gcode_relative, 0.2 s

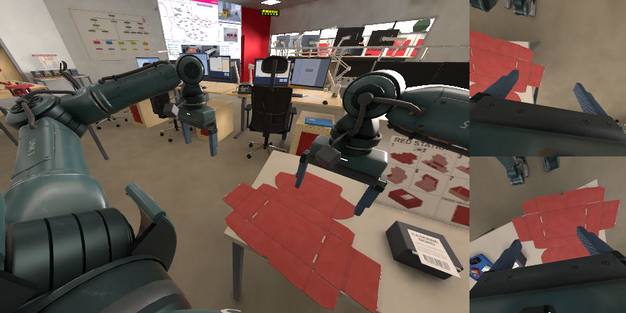R 413 52 304, 0 0 -100, 0 100 0, 110. L 363 410 322, 0 0 -100, 0 100 0, 110. Base. Head 39 33. Camera 99 56 563, 65 53 -55, 63 -78 0

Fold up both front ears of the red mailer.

M100 (base) 2.5 28.4 -0.6
